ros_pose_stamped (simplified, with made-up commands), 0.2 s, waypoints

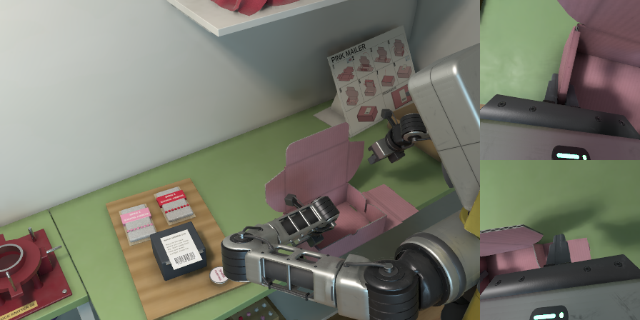R 523 -237 134, 51 1 -86, 1 -100 -1, 0. L 460 84 23, 42 0 -91, 1 -100 0, 9. Base. Camera -254 689 1060, 67 -40 -63, -52 -85 -2
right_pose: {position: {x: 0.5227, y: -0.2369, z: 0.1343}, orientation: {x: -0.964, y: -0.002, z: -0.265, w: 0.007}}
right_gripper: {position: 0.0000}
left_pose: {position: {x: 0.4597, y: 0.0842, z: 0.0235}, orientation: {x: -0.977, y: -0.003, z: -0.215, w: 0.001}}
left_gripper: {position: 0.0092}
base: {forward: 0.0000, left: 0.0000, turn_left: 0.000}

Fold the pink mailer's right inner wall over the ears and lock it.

right_pose: {position: {x: 0.4889, y: -0.2695, z: 0.1177}, orientation: {x: -0.969, y: 0.005, z: -0.242, w: 0.055}}
left_pose: {position: {x: 0.4608, y: 0.0847, z: 0.0143}, orientation: {x: -0.974, y: -0.002, z: -0.227, w: 0.000}}
left_gripper: {position: 0.0000}
base: {forward: -0.0001, left: -0.0001, turn_left: 0.000}
